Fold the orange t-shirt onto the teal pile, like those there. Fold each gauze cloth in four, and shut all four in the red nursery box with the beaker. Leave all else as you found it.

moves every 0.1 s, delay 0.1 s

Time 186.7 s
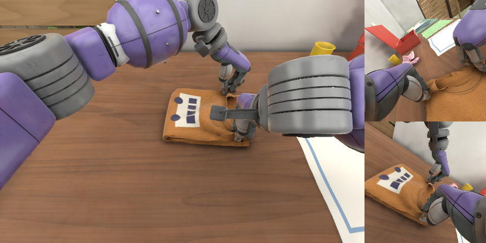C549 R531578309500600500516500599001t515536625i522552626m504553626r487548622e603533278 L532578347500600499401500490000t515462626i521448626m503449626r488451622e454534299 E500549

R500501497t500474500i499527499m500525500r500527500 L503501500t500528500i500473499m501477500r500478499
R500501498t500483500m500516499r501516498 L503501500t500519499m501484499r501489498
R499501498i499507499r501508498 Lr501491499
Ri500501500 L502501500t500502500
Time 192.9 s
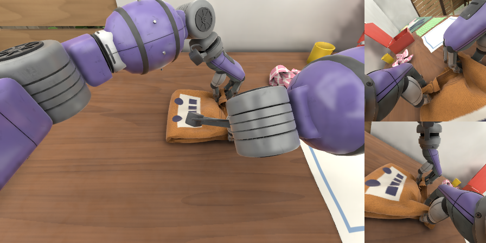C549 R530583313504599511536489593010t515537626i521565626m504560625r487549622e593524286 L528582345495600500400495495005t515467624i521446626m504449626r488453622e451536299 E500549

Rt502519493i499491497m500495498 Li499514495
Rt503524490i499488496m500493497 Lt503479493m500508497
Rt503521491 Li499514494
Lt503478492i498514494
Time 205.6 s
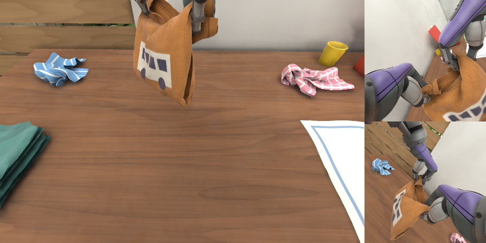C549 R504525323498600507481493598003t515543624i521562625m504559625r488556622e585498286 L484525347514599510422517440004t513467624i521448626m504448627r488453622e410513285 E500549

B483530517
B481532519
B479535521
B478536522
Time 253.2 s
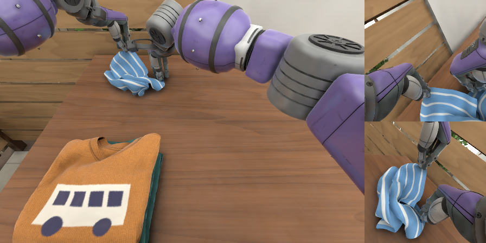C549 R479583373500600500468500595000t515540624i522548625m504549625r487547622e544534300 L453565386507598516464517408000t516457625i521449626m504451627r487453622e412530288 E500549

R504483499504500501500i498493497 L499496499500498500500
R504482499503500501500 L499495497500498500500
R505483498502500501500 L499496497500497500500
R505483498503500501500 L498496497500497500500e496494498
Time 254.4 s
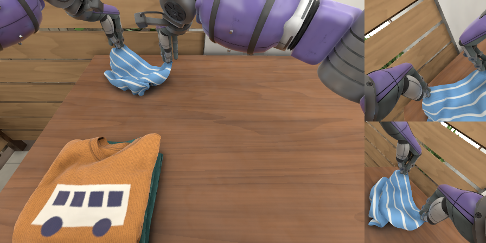C549 R488564369496599512472487595000t514541624i522548625m504549625r487547622e560526300 L449559381504598517477518404000t516457625i521448626m504451627r487453622e406526284 E500549

R507493496501501500500 L497499495
R503497498500501500500 L499500498499499500500
L499500499
hold
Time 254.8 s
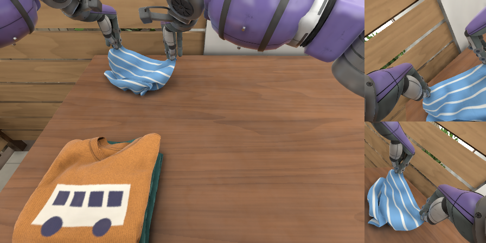C549 R491562368496599513474486595000t514541624i522548625m504549625r487547622e564525299 L448559379504598517480517404000t516457625i521448626m504451627r487453622e405525283 E500549

hold
R500500500
R501499500 L500499500
R502495500501501500500 L501495498501499500500
R503488499502501500500 L502490495
R505480497503502501500 L502483491501499500500
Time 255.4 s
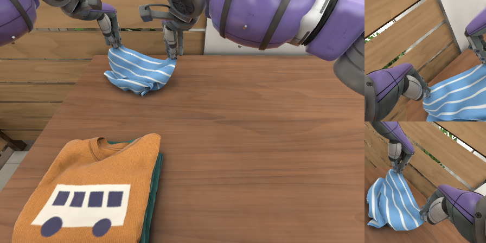C549 R491561368496599513474486596000t514541624i522548625m504549625r487547622e564524299 L448558379504598517481518403000t516457625i521448626m504451627r487453622e404525283 E500549

R508475495503502501500 L503478489502498500500
R510472494503503501500 L505475487502497500500e494488494
R510472494503503500500 L505476486502498500500e495487495
R510474494503503500500 L505476486502498499500e495489495
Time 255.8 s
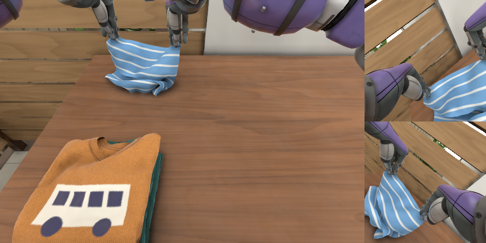C549 R495549366496598519478481596000t514541624i522548625m504549625r487547622e567520298 L450548374503598520484520403000t516457625i521448626m504451627r487453622e402522281 E500549

R510474494503502501500 L506476486502498499500e495490494
R511475493502502501500 L507477485502498500500
R511474492503502500500 L507476485502498500500
R511478492503503500500 L507479485502498500500
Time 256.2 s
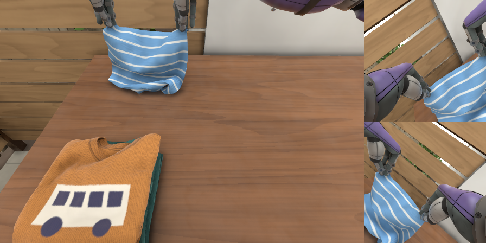C549 R499539364495597523481477596000t514541624i522548625m504549625r487547622e571515296 L453539368503597524487524404000t516457625i521448626m504451627r487453622e400517278 E500549

R511477492503503500500 L508478485502499499500
R512477490502503500500 L509478484502499499500
R512477488502502500500 L509478483502499500500
R513478486503502501500 L510478482502498500500
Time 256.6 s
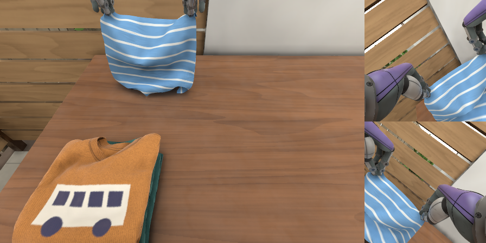C549 R504529360496596527485473595000t514541624i522548625m504549625r487547622e575511294 L456530362503596527489527404000t516457625i521448626m504452627r487453622e399514277 E500549

R513479485503502501500 L511478482503498500500
R512480485502502500500 L512480482503499500500e500487496
R512480484502502500500 L512480482502499500500
R513481483502502500500 L512480481502499500500
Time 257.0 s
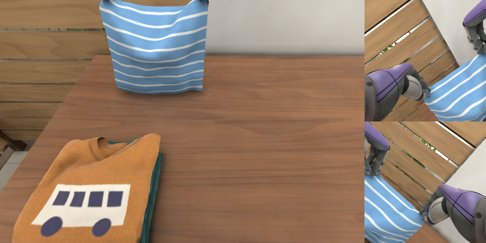C549 R509521354496595531488469594000t514541624i522548625m504549625r487547622e581507290 L461521354503595531491531405000t516457625i521448626m504452626r487453622e399510275 E500549

R513482483502502500500 L513482481502499500500
R511486486502502500500 L510485485502500499500
R507490489 L507489489501500499500
R503495495 L503495495
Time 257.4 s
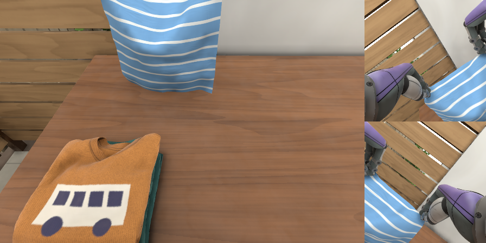C549 R514514348497594534491466593000t514541624i522548625m504549625r487547622e585504287 L465514348503594534492534406000t516457625i521448626m504452626r487453622e400506275 E500549

R501498498
hold
hold
hold
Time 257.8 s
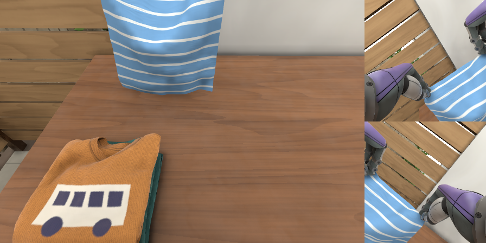C549 R515513347497594534491466594000t514541624i522548625m504549625r487547622e586503286 L466513347503594534492534406000t516457625i521448626m504452626r487453622e400505275 E500549

hold
L500500500
hold
hold
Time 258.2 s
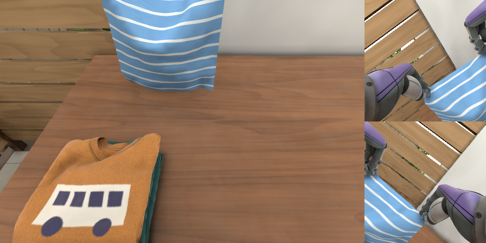C549 R515513347497594534491466594000t514541624i522548625m504549625r487547622e586503286 L466513347503594534492534406000t516457625i521448626m504452626r487453622e400505275 E500549

hold
hold
hold
hold
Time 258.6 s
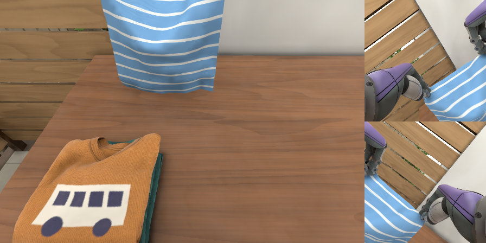C549 R515513347497594534491466594000t514541624i522548625m504549625r487547622e586503286 L466513347503594534492534406000t516457625i521448626m504452626r487453622e400505275 E500549

hold
hold
hold
hold
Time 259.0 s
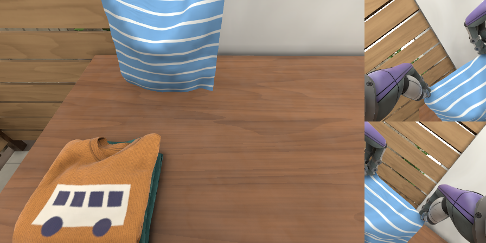C549 R515513347497594534491466594000t514541624i522548625m504549625r487547622e586503286 L466513347503594534492534406000t516457625i521448626m504452626r487453622e400505275 E500549

hold
hold
hold
hold
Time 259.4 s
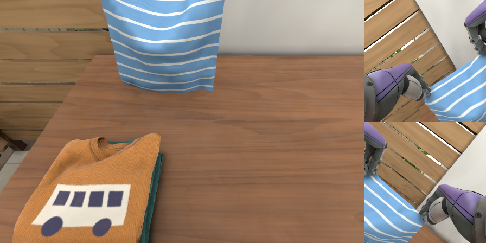C549 R515513347497594534491466594000t514541624i522548625m504549625r487547622e586503286 L466513347503594534492534406000t516457625i521448626m504452626r487453622e400505275 E500549

hold
hold
hold
hold
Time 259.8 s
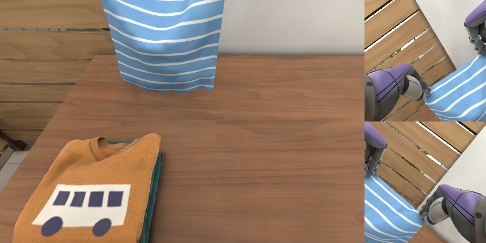C549 R515513347497594534491466594000t514541624i522548625m504549625r487547622e586503286 L466513347503594534492534406000t516457625i521448626m504452626r487453622e400505275 E500549

hold
B499499500
B498497500
B497493500
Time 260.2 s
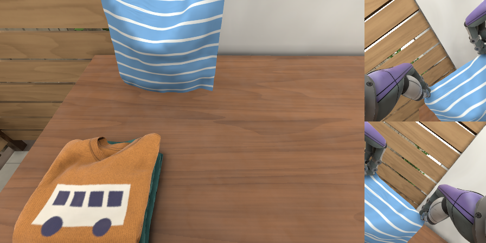C549 R515513347497594534491466594000t514541624i522548625m504549625r487547622e586503286 L466513347503594534492534406000t516457625i521448626m504452626r487453622e400505275 E500549

B496490500
B495486500
B494482500
B492479500
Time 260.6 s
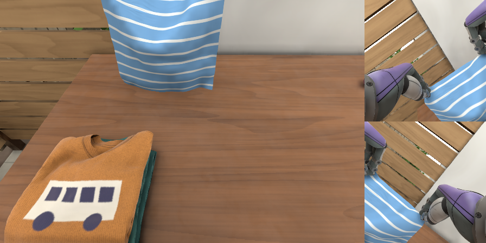C549 R515513347497594534491466594000t514541624i522548625m504549625r487547622e586503286 L466513347503594534492534406000t516457625i521448626m504452626r487453622e399505275 E500549

B491476500
B490474499
B489471499
B488468500
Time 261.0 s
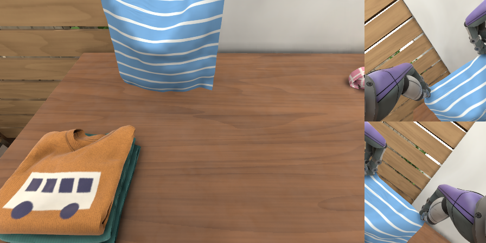C549 R515513347497594534491466594000t514541624i522548625m504549625r487547622e585503287 L466513347503594534492534406000t516457625i521448626m504452626r487453622e399505275 E500549

B487466500
B486464500
B485463499
B485461499
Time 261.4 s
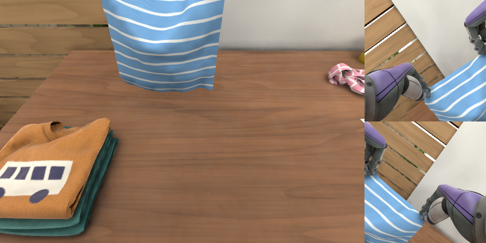C549 R515513347497594534491466594000t514541624i522548625m504549625r487547622e586503286 L466513347503594534492534406000t516457625i521448626m504452626r487453622e400505275 E500549

B485459499
B485459500
B484459500
B484459500
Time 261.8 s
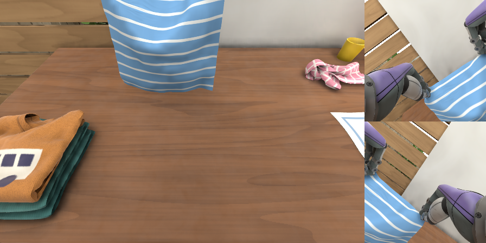C549 R515513347497594534491466594000t514541624i522548625m504549625r487547622e584503287 L466513347503594534492534406000t516457625i521448626m504452626r487453622e398505275 E500549

B484459499
B485460499
B485462499
B486463500
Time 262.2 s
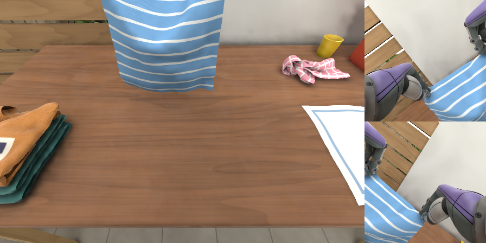C549 R515513347497594534491466594000t514541624i522548625m504549625r487547622e584503287 L466513347503594534492534406000t516457625i521448626m504452626r487453622e398505275 E500549

B487465500
B487466500
B488469499
B489472500
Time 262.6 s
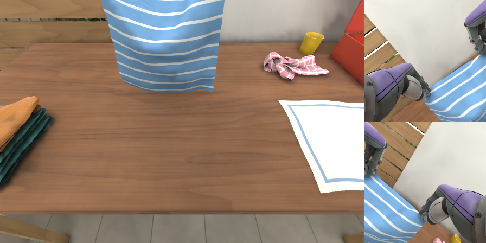C549 R515513347497594534491466594000t514541624i522548625m504549625r487547622e584503287 L466513347503594534492534406000t516457625i521448626m504452626r487453622e398505275 E500549

B490474500
B491477500
B492480499
B494484500
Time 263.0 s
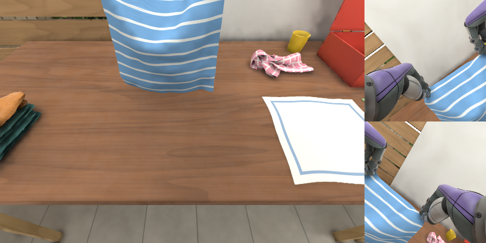C549 R515513347497594534491466594000t514541624i522548625m504549625r487547622e585503287 L466513347503594534492534406000t516457625i521448626m504452626r487453622e399505275 E500549

B496487500
B497490500
B498494500
hold
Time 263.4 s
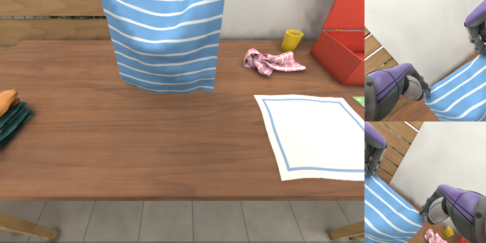C549 R515513347497594534491466594000t514541624i522548625m504549625r487547622e586503286 L466513347503594534492534406000t516457625i521448626m504452626r487453622e400505275 E500549

hold
R499500501
hold
hold
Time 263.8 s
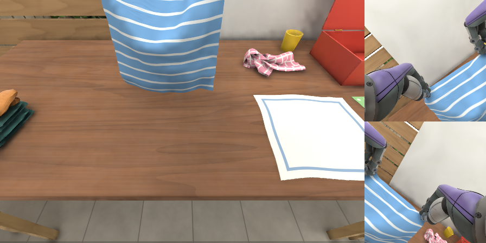C549 R515513347497594534491466594000t514541624i522548625m504549625r487547622e586503286 L466513347503594534492534406000t516457625i521448626m504452626r487453622e400505275 E500549

hold
hold
hold
hold
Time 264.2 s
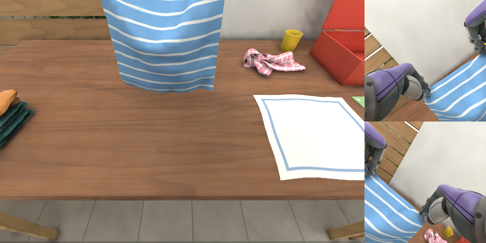C549 R515513347497594534491466594000t514541624i522548625m504549625r487547622e586503286 L466513347503594534492534406000t516457625i521448626m504452626r487453622e400505275 E500549

hold
R501501495 L500501495
R503502490499499500500 L501502489499501500500
R505503482497498500500 L501502482497502500500
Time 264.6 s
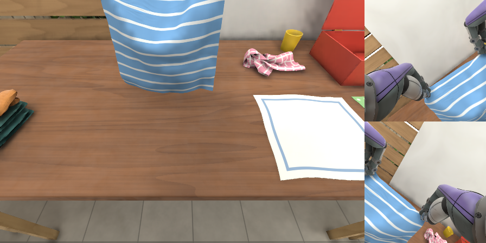C549 R515513346497594534491466594000t514541624i522548625m504549625r487547622e587503286 L466513346503594534492534406000t516457625i521448626m504452626r487453622e400505274 E500549

R506503477496498499500 L502503477497502501500
R506504474497498499500 L501504474497502501500
R506504474497497499500 L501504473496502501500
R506504474496497499500 L502504474496502501500
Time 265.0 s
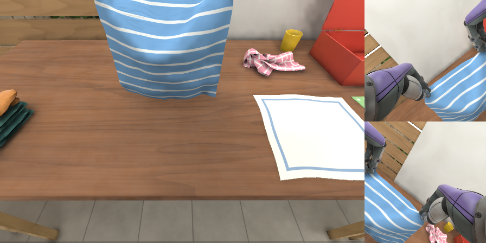C549 R517515336497595530488470595000t514541624i522548625m504549625r487547622e591503283 L466515336503595530489530405000t516457625i521448626m504452626r487453622e398505272 E500549

R506504475496498500500 L502504474496503501500e494497492
R506504474496498500500 L501504474496503500500e493496490
R506504474496497499500 L501504474496502500500
R506504474496497499500 L502505474496502501500
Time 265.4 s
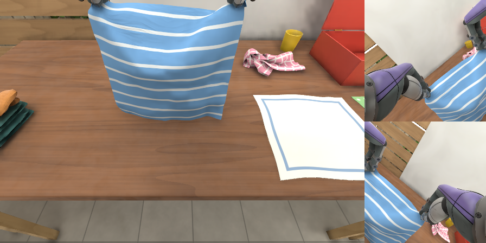C549 R520517325496597525484475595000t514541624i522548625m504549625r487547622e595504280 L467517325504597525486525404000t516457625i521448626m504452627r487453622e395504269 E500549

R506504474496497499500 L502505473496502501500
R506504474496498500500 L502504473496502500500
R506504476496498500500 L501503475496502500500
R505504480497498499500 L501503480497502501500
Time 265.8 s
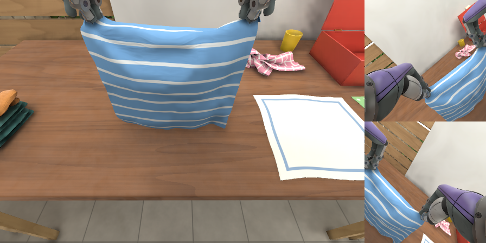C549 R522518314496598520480480596000t514541624i522548625m504549625r487547622e599504277 L468519313504598519483520403000t516457625i521448626m504451627r487453622e393504266 E500549

R504503486498498499500 L501502486498502501500
R502501493 L501502493
R501500497499500500500
L500500500
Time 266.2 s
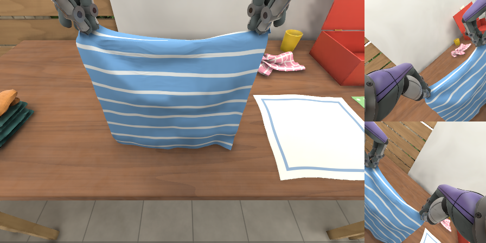C549 R524519309496598518478482596000t514541624i522548625m504549625r487547622e602504275 L469519308503598517481518403000t516457625i521448626m504451627r487453622e392503265 E500549

hold
hold
hold
hold
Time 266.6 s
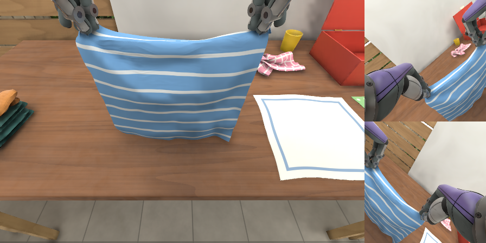C549 R524519309496598517478483596000t514541624i522548625m504549625r487547622e602504275 L469519308503598517481517403000t516457625i521448626m504451627r487453622e392503265 E500549

hold
hold
hold
hold
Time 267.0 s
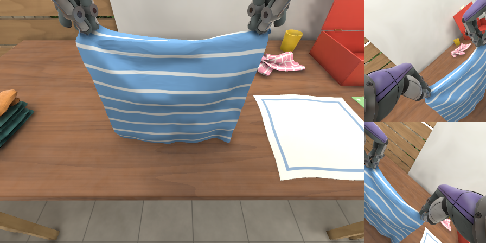C549 R524519309496598517478483596000t514541624i522548625m504549625r487547622e602504275 L469519308503598517481517403000t516457625i521448626m504451627r487453622e392503265 E500549

hold
hold
hold
hold
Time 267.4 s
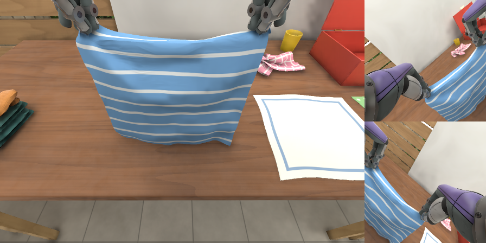C549 R524519309496598517478483596000t514541624i522548625m504549625r487547622e602504275 L469519308503598517481517403000t516457625i521448626m504451627r487453622e392503265 E500549

hold
hold
hold
hold
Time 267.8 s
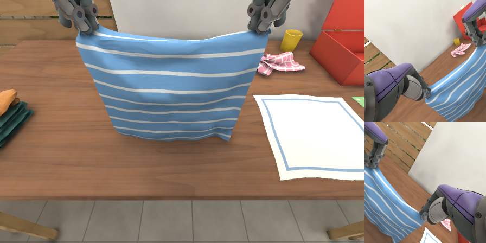C549 R524519309496598517478483596000t514541624i522548625m504549625r487547622e602504275 L469519308503598517481517403000t516457625i521448626m504451627r487453622e392503265 E500549

hold
hold
hold
hold
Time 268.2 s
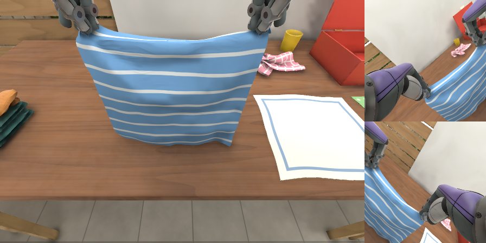C549 R524519309496598517478483596000t514541624i522548625m504549625r487547622e602504275 L469519308503598517481517403000t516457625i521448626m504451627r487453622e392503265 E500549

hold
hold
hold
hold
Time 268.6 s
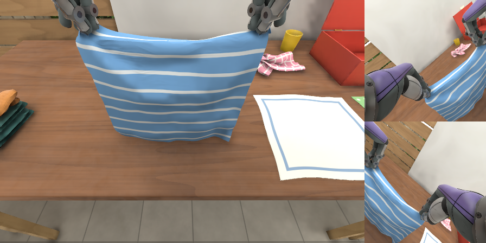C549 R524519309496598517478483596000t514541624i522548625m504549625r487547622e602504275 L469519308503598517481517403000t516457625i521448626m504451627r487453622e392503265 E500549

hold
hold
hold
hold
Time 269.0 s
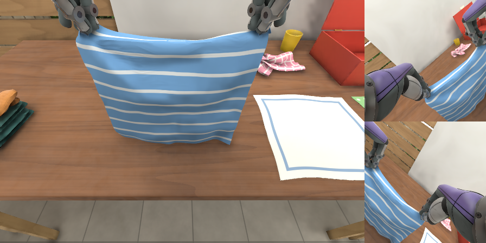C549 R524519309496598517478483596000t514541624i522548625m504549625r487547622e602504275 L469519308503598517481517403000t516457625i521448626m504451627r487453622e392503265 E500549

hold
R500501501
R500504503 L500504502
R500508506 L500508506
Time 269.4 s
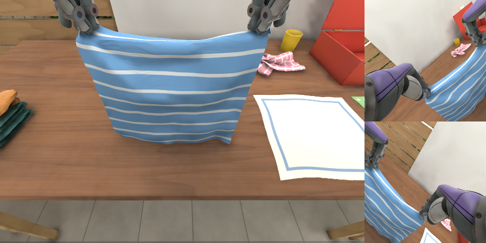C549 R524519309496598517478483596000t514541624i522548625m504549625r487547622e602504275 L469519308503598517481517403000t516457625i521448626m504451627r487453622e392503265 E500549

R500513511 L499513511
R501516515 L499516515
R501516518e502508501 L499516518
R500514520500501500500 L500514520500499500500
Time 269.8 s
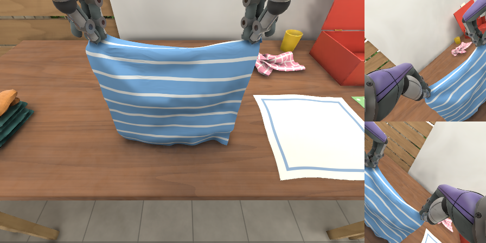C549 R524524313496598517478483596000t514541624i522548625m504549625r487547622e602507275 L468524312503599517481517403000t516457625i521448626m504451627r487453622e392506266 E500549

R500513522499502500500 L500513522499498500500
R500512523499502500500 L500512523499498500500
R500511523 L500512523499498500500e504503506
R500512522500502500500 L500512522
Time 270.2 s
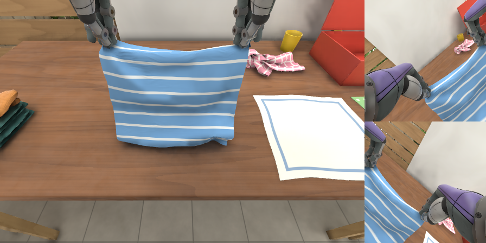C549 R524531323497599516480484597000t514541624i522548625m504549625r487547622e601511277 L468531322503599515483516403000t516457625i521448626m504451627r487453622e393510269 E500549

R500512521 L500512521500498500500
R500514522499502500500 L500513522
R500515521 L500514521500499500500
R500515520 L500514520500499500500
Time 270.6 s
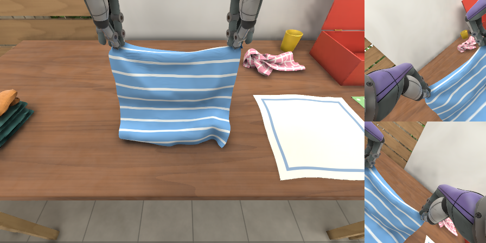C549 R524536332497599514483485597000t514541624i522548625m504549625r487547622e599514280 L468536332503599515485515402000t516457625i521448626m504451627r487453622e395511272 E500549

R500514519500501500500 L500515519
R500516520 L500516520500499500500
R499516520500501500500 L500517520499498500500
R500516519 L500516519
